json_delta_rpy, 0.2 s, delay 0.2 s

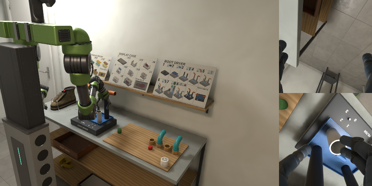R 506 20 1002, -3 7 -100, -69 72 7, 49, tips 0 -34 145, 12 32 146, -12 33 146. L 230 478 927, 21 38 -90, -94 -18 -29, 126, tips 0 75 145, 12 -74 147, -12 -74 147. Base. Camera -609 -1021 1700, 80 50 -35, 54 -84 4

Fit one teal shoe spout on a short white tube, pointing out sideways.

{"right": {"position": {"x": 1.1, "y": -47.4, "z": 2.8}, "rotation": {"roll": 0.2, "pitch": -1.4, "yaw": -6.5}, "grip": 0.40}}
